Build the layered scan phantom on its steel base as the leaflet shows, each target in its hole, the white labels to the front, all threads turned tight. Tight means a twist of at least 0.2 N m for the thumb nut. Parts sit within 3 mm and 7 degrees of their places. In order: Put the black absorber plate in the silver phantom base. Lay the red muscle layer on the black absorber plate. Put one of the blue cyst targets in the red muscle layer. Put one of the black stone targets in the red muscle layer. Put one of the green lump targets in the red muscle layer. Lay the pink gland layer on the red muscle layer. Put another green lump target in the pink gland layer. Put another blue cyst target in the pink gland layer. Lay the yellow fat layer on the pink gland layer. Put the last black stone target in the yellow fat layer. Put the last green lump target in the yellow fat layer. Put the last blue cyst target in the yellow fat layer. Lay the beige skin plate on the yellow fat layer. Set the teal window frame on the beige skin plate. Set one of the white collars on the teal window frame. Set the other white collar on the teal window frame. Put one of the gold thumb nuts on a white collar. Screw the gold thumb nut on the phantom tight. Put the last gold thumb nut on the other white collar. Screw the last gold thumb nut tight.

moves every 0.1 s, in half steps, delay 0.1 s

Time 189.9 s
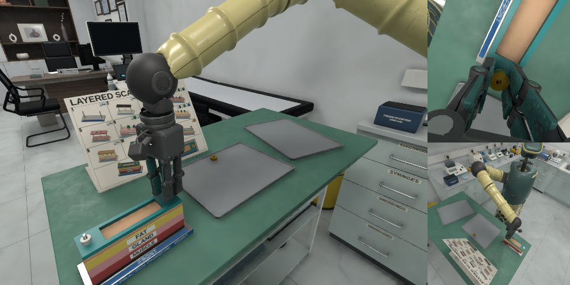C527 R474576349500600500427500568021e567468405

R500500500500610500500e502452447
R500500500501610502500e501454445
R500500500501612502500
R500500500500612500500e498454434
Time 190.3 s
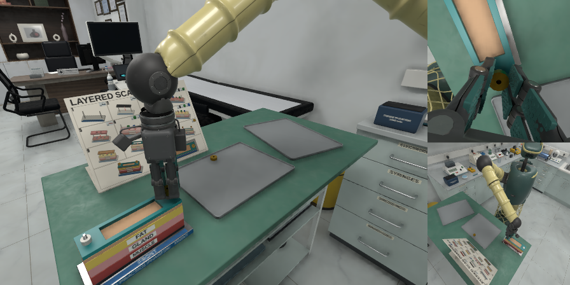C527 R474576349500600499500501600021e567458395

R500500500502610499500
R500500500502610499500e499458425
R500500500502610499500
R503500501502612499500e497464416
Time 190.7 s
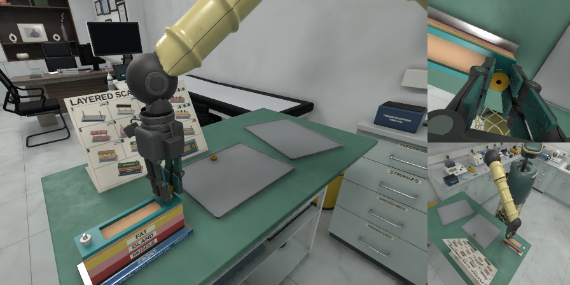C527 R474576349500600499574501567021e567448380

R503500501503612501500
R503500501503610501500e495474411
R503500501502598499500
R503500501502580499512
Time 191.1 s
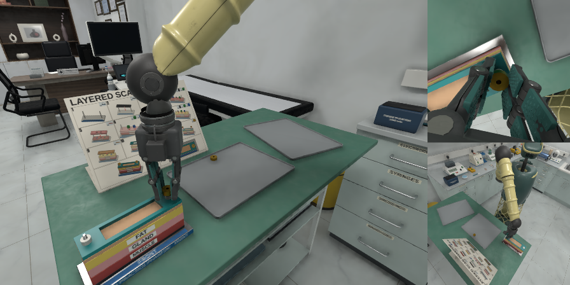C527 R474576349500600499600500490021e566442362

R503500501502552499500
hold
R500500500500486500500
R498500501500456500500e501506539
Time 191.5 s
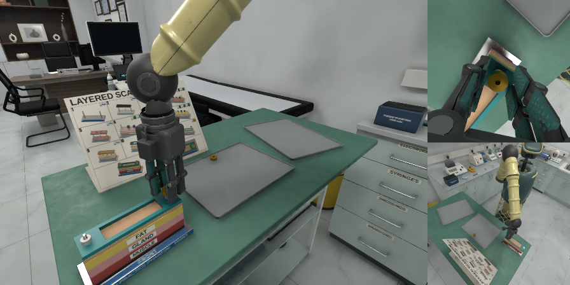C527 R475576349500600500587500451033e565440352

R500500500500426500500
R500500500502404499500e504518576
R501500497502392499500
R500500500499390498500
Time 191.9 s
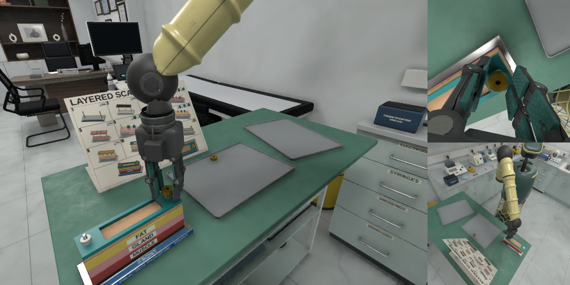C527 R474576349500600500600500499033e566442364

R500500500499390498500e504536585
R500500500500390500500
R500500500500390500500e502542577
R499500498500390500500
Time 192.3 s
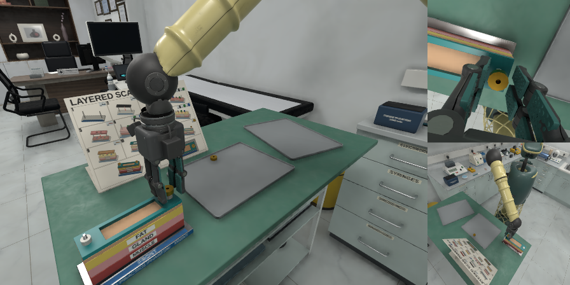C527 R474576349500600500568500574033e567449381

R499500498499390498500e500548567
R499500498501388497500e499550564
R500500500502390499500
R500500500500390500500e501548554
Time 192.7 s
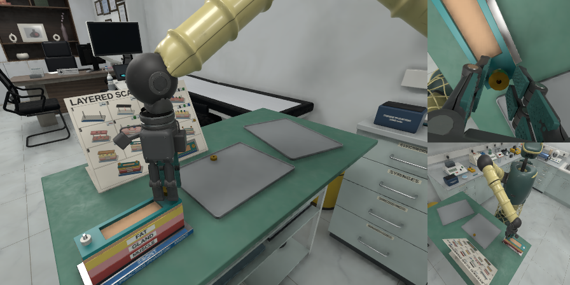C527 R474576349500600500491500600033e567459396

R501500497500390500500
R500502500500390500500e498550546
R499502498499390498500
R499500498501390497500e498548536
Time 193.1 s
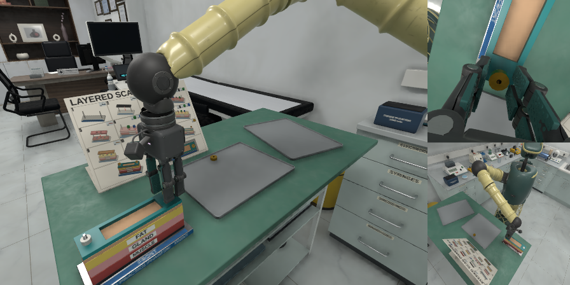C527 R474576349500600500420500560033e567469407

R499500498502390499500
R500500500500392500500e500542530
R502500499500394500500
R500500500500396500500e498542525
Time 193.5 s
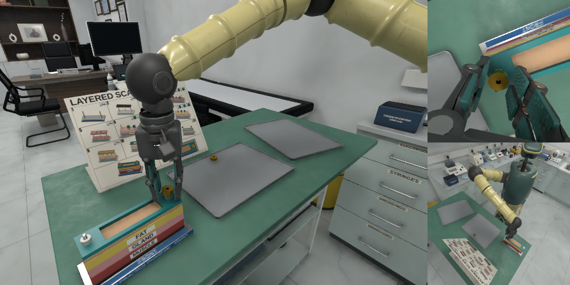C527 R474576349500600500402500483033e566479414

R499500498500396500500
R500500500500394500500e498538520
R500500500502394499500
R502500499502394499500e495536515
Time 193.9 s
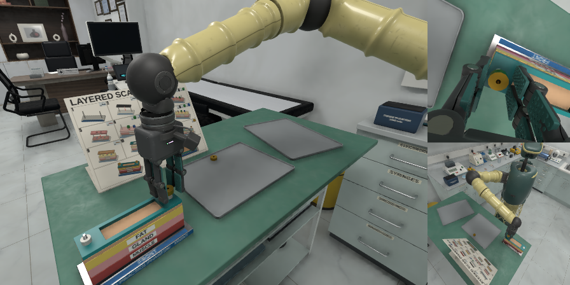C527 R474576349500600500443500418033e566487419

R499500498500400500500
R500502500499414498500e499530513
R500500500502436499479
R501500497502466499500
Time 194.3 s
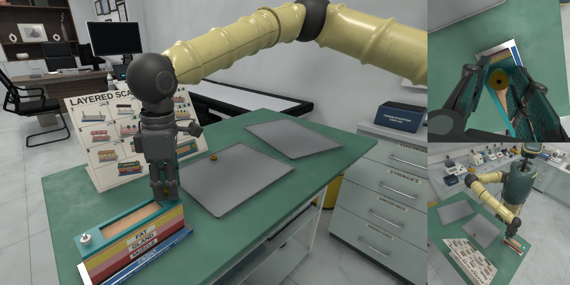C527 R474576349500600500512500401033e566494422

R501500497500490500500
hold
hold
hold
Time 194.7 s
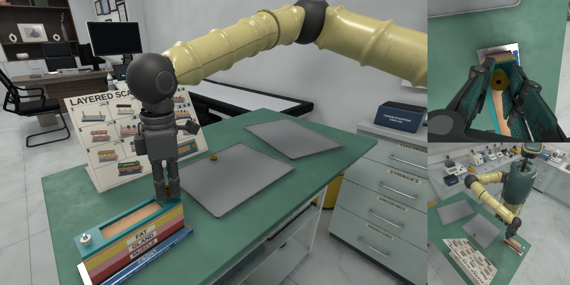C527 R474576349500600500527500404022e566494422

hold
R499500498500528500500e499498498
R499500498500558500500
R499500498498582501500e501480491
R499500498498598501500
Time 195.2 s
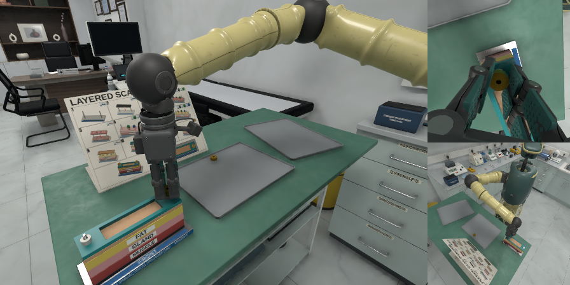C527 R474576349500600500507500400022e566493421

R500500500498604501500e503468486
R500500500498606501500e503470486
R500500500501606502500e502468484
R500500500501606502500
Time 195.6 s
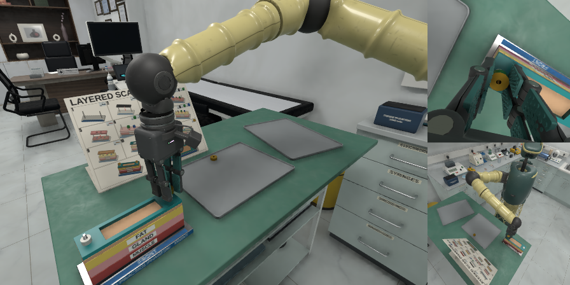C527 R474576349500600500436500423022e566486418

R499500498501606502500e504462479
R499500498501606502500
R500500500499606503500e502460473
R500500500501608502500
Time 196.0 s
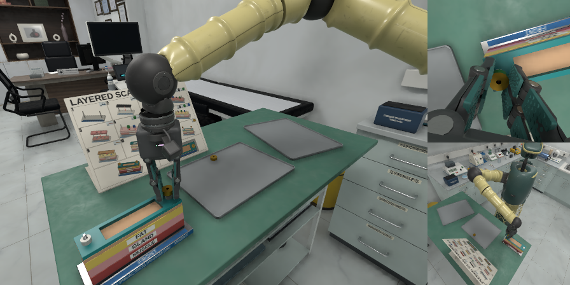C527 R474576349500600500400500492022e566478413

R500500500501610502500e501456467
R500500500500612500500
R500500500500612500500e502454458
R500500500501610502500
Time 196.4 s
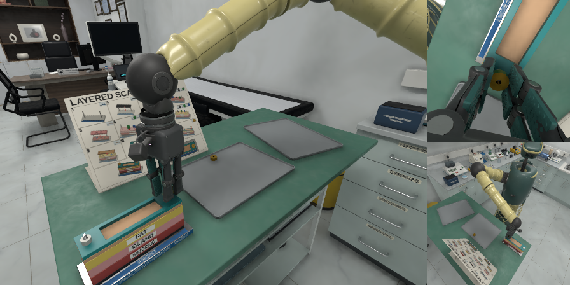C527 R474576349500600500426500568022e567469406

R500500500501610502500e500452450
R500502500500610500500
R500502500500612500500e498452440
R502502499502612499500e499454435
